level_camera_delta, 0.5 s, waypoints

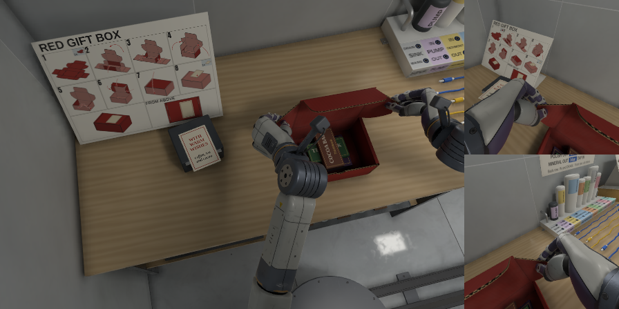R 392 738 433, -56 70 45, 62 -1 79, 0, tips 13 38 124, 17 50 124, 3 53 125, -13 56 123, -27 50 110. L 117 741 381, 36 70 62, 86 1 -51, 0, tips 14 -40 124, 20 -51 124, 4 -56 126, -13 -55 122, -27 -51 110. Base. Camera 921, 0 93 37, 100 0 0

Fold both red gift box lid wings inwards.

R472500469500513501500t506529486i502485493m501493496r501493497l500500500 L537499482500487499500t505472487i499513494m501511495r501506498l500500500 B500499500
